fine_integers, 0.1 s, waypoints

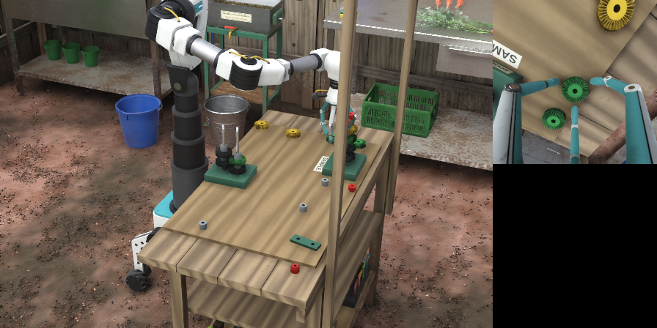R 635 -16 32, 0 0 -100, -4 100 0, 73, tips 0 -43 199, 37 21 199, -37 22 200. Base. Camera 1268 -2302 1290, -34 79 -51, 92 40 0
63500,-1608,3239,639,-31393,-7,7335,0,-4314,19920,3735,2141,19947,-3727,2153,19964,0,0,0

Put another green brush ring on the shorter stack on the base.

63561,-1622,2650,649,-31412,-5,7268,0,-4175,19922,3646,2091,19949,-3588,2114,19966,-13,-26,0
